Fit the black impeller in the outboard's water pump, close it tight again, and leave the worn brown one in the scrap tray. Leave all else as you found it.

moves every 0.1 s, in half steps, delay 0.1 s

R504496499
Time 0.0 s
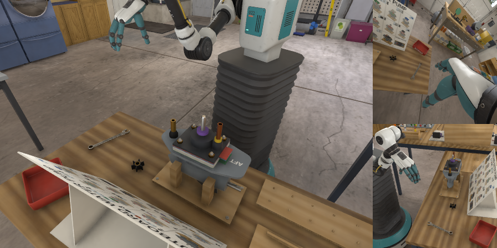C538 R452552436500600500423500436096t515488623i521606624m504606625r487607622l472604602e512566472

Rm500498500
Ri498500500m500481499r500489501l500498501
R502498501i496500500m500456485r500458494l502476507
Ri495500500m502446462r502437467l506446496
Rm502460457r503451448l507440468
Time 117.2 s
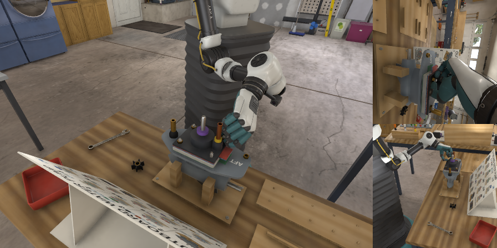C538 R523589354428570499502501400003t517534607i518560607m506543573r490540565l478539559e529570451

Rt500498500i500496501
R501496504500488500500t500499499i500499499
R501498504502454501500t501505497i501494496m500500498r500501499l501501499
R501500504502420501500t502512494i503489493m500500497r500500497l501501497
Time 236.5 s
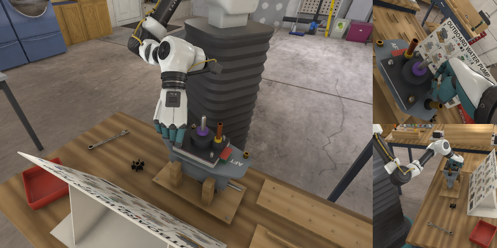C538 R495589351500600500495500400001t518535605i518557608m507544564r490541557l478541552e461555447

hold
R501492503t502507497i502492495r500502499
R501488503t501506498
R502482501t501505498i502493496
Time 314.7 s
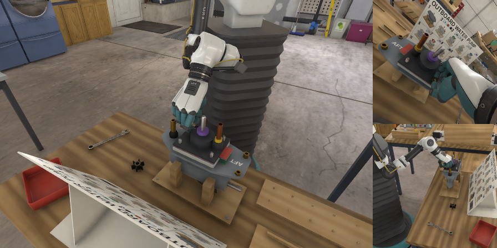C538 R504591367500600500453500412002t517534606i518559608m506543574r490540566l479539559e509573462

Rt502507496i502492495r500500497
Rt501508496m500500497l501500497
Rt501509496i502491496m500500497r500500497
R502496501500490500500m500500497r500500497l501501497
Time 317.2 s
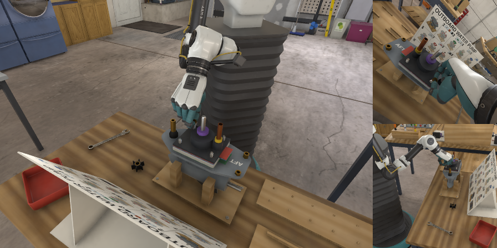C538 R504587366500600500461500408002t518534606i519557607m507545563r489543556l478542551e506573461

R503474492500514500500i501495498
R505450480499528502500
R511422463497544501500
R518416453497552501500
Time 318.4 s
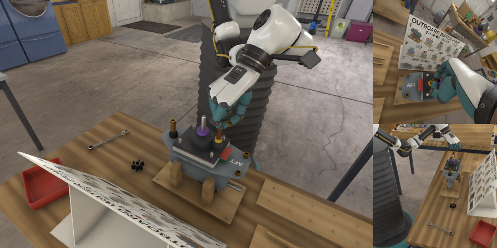C538 R525573343501600500414501448002t518534606i519558608m507545563r489543556l478542551e539556431

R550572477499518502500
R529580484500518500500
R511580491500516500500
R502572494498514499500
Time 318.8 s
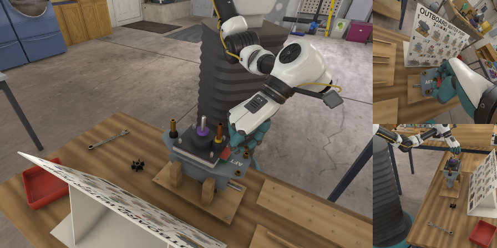C538 R534589338500600501408500460002t518534606i519558608m507545563r489543556l478542551e545551427

R501552498
R500532500498504499500
R501512503
Rt501504498i501496498
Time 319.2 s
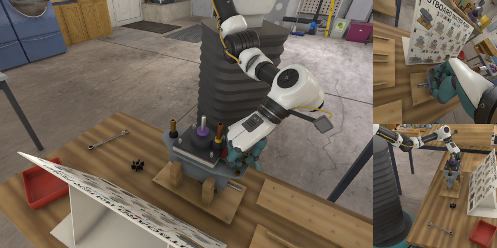C538 R534597338500600500407500464002t518534606i519557608m507545563r489543556l478542551e544550427

Rt500501499i500499499
Rt500499500i500501500
R501498503t500496501i500503500
Rt500494501i500505500
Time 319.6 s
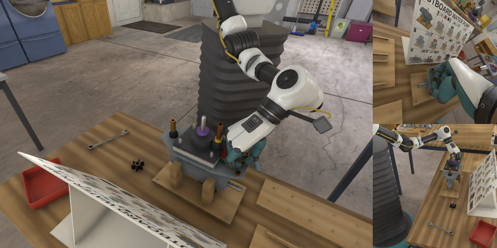C538 R534597338500600500407500464004t518533606i519559608m507545563r489543556l478542551e544551427

Rt500494501i499507500m500499505r500498504l500499504
R501498503t500496500i499506500m500498507r500499503l500499503
Ri498504501m500498507r500498506l501498506
Rt499498500m500500506r500500504l501499503
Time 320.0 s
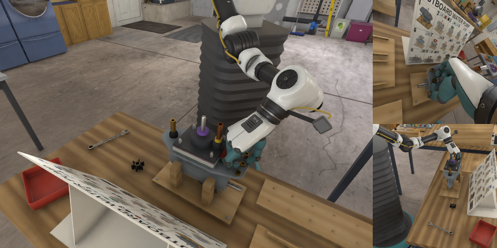C538 R534597338500600500407500464012t518528607i518565607m507543568r490542559l478540554e544551427

Rt500501499i500499500m500500505r500499506l501499505
Rt500504499i501497499m500501502r500500502l501500502
Rt500507498i501494498m500500497r500500498l501501498
Rl501500497
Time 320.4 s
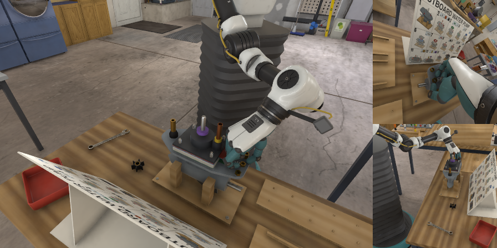C538 R534597338500600500407500464008t518530605i518563607m507543571r490541564l479539558e544550427

Rt500499501i499502501m500500502r500500502l500500502
R501496503500500500500m500500504r500499503l500500502
Rl500500502
R499494502m499501504r500500501l500500501
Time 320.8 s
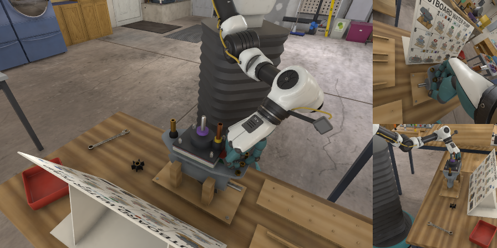C538 R534597338500600500407500464008t518530606i518564607m507542572r490540565l479539558e544550427

R499480502i500501501m499502504r500500501
R501458503501496498500
R506432506502486494500m500501501
R509416510501478490500m500500499
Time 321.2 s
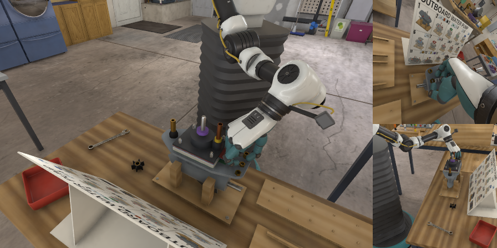C538 R534591338501600501408501461010t517530606i518565608m506544576r490540566l478539559e544551427

R497414516501472490500
R478420520501470490500
R447426530500464494500
R423428539498456495500
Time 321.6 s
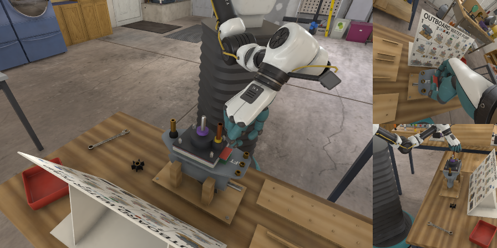C538 R531576341507600502418507444010t517529606i518565608m506544575r490540566l478539559e541554429

R407430548497450503500
R408430553495448509500
R427442547494454513500
R449456537496464511500
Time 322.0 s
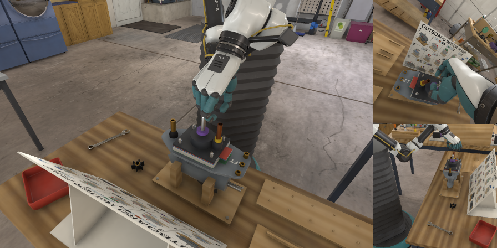C538 R514564350503600501440502420010t517529606i518565608m506544575r490540566l478539559e525562434

R476474521497480508500
R493486508499492504500
R501496503
hold
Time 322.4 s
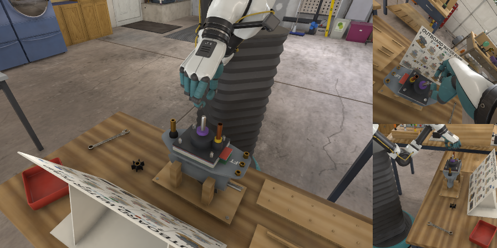C538 R510561353500600500447500415010t517529606i518565608m506544575r490540566l478539559e521563436

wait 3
R501496503
R501496503
hold
hold
Rt500499501i500500501
Rt501494508i499509510m500499509
Rt500479517i500523517m499512532
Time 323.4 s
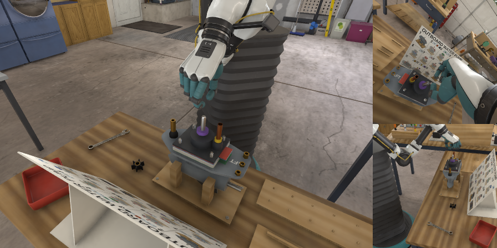C538 R510562353500600500447500415010t517529607i518565608m506544575r490540566l478539559e521563436

Rt500468516i503534514m499542547
Rt500468507i506528504m501555537
Rt499481500i506512499
Rt497492499i504505499m501520502
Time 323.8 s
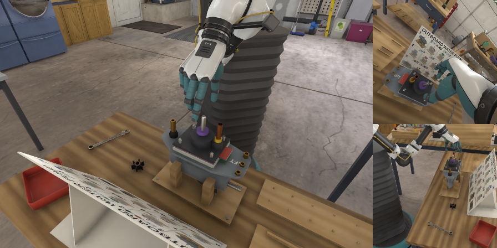C538 R510562353500600500447500415086t518494624i521601626m505589626r490540566l478539559e521563436

Rt497497499m500512499
Rt498498499
Ri500503499
Rt500499500
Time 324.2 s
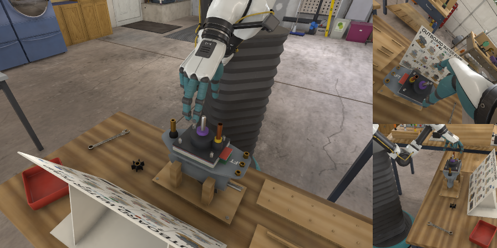C538 R510562353500600500447500415096t515488623i524604625m506605625r490540566l478539559e521563436

R501504503500494500500t500515501i500488500m500487500
R502520505500486500500t500515502i500488501
R502524505500482500500t500512500i500488500m500488500
R501516504t500510500i500489500m500488500
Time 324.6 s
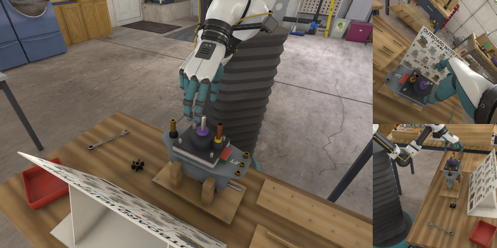C538 R510563353500600500450500413080t515500625i524594626m506595625r490540566l478539559e520563437

Rt500511500i500489500m500488500
Rt500512500i500489500m500488500
Rt500499500i500500499m501500500
Rt501504500i500498500m500498500r500500499l501500499
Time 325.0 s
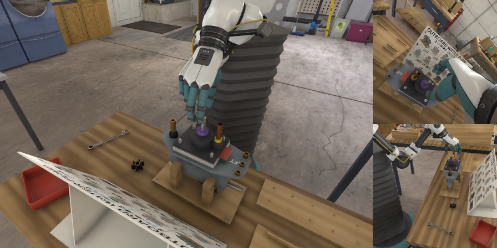C538 R510566353500600500455500411051t515514625i524580626m506580625r490540566l478539559e518565439

Rt500502500i500495500m500495500r501500500l501500500
Ri500495500m500495500
Rt500500499i500499500m500499500r500500501
Rt500505499i500499500m500499500r499500500
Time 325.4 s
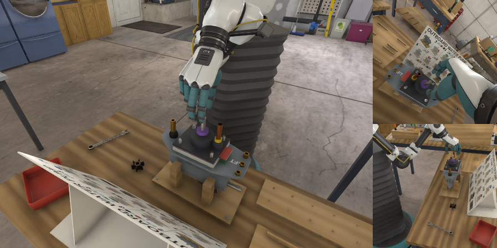C538 R510566353500600500455500411046t515515625i524577625m506577625r491540566l479539559e518565439

Rt500501500
Rt500505500i500497500m500497500r500500499l500500499
Rt500501500i500499500m500499500r501500500l500499500
Rr500500501l500500501
Rt500499500r500500501l500500501
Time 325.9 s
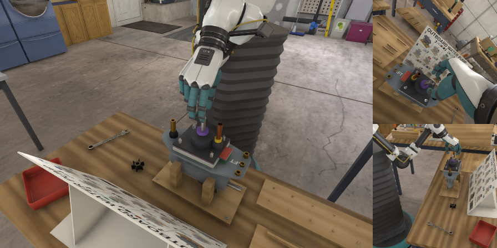C538 R510566353500600500455500411041t515519624i524575625m506575625r490540566l479539560e518565439

R503504503
R503524503
R503542503
R502552501
R502548501
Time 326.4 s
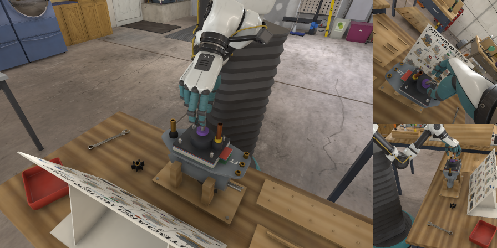C538 R510571353500600500455500411042t515519624i524575625m506575625r490540566l479539560e518566442

R502540501
R501526503
R501512503
Rt500510500i500495500m500495500
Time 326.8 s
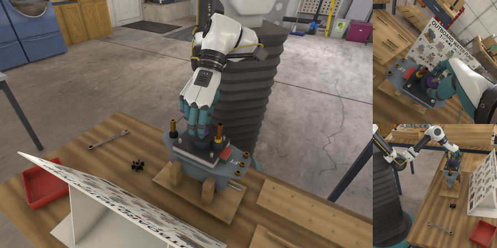C538 R510579353500600500455500411042t515519624i524575625m506575625r490540566l479539560e517568445

hold
Rt500504500i500495500m500495500
Rt500503500i500495500m500495500
Rt500498500i500495500m500495500
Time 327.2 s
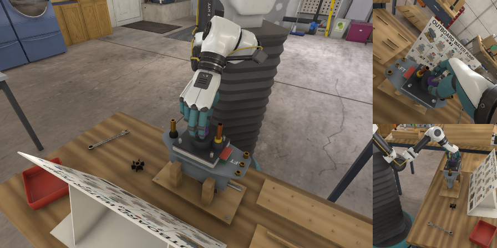C538 R510579353500600500455500411029t515526624i524570625m506570625r490540566l479539560e517568445

Rt501509498i499496499m500496499r500500499l500500499
Rt502523493i499491497m500492496r500500497l500500497
Rt503533487i498487495m499488494l501500497
Rt503528489r500500497
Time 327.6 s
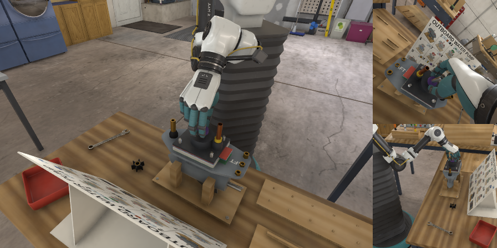C538 R510579353500600500455500411023t515528624i523567625m506566625r490540565l478539559e517568445

Rt502527490r500500497l501501497
Rt502526491i499487496m500488496r500500497
Rt502524492i499488497m501489497r500500497l500500498
Rt501521493i499490497m501491497r500500497l500500498
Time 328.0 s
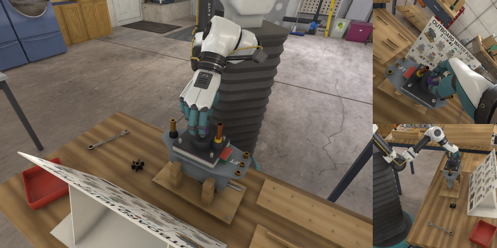C538 R510579353500600500455500411022t515529624i524566625m505566624r490540561l479540555e517568445

R502494501t501516495i499493498m500494497l500500498
R502484501t501513497i499494499m500495498r500501498l500501498
R502470501t500511497i499495499
R502456501r499501498l500501499
